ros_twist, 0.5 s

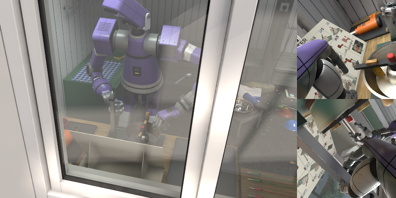R 356 -51 176, 95 -4 30, 5 100 -2, 14, tips 15 33 123, 23 62 125, 6 62 125, -10 43 56. L 428 221 174, 13 -22 -97, -49 84 -26, 23, tips 15 -20 124, 15 -73 125, 7 -44 74, -10 -40 66. Base. Camera 1659 399 1087, -84 -17 -51, -22 97 5

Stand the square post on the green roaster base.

right_twist: {linear: {x: 0.000, y: 0.000, z: -0.003}, angular: {x: 0.00, y: 0.00, z: 0.00}}
right_gripper: {position: 0.015}
right_thumb: {thumb_x: -0.005, thumb_y: -0.063, thumb_z: 0.026}
right_index: {index_x: 0.005, index_y: 0.033, index_z: 0.012}
right_middle: {middle_x: 0.002, middle_y: 0.033, middle_z: 0.015}
right_ring: {ring_x: 0.000, ring_y: 0.000, ring_z: 0.000}
left_twist: {linear: {x: 0.000, y: 0.000, z: 0.000}, angular: {x: 0.00, y: 0.00, z: 0.00}}
left_gripper: {position: 0.024}
left_thumb: {thumb_x: 0.000, thumb_y: 0.000, thumb_z: 0.000}
left_index: {index_x: 0.000, index_y: 0.000, index_z: 0.000}
left_middle: {middle_x: 0.000, middle_y: 0.000, middle_z: 0.000}
left_ring: {ring_x: 0.000, ring_y: 0.000, ring_z: 0.000}
cmd_vel: {linear: {x: 0.000, y: 0.000}, angular: {z: 0.000}}
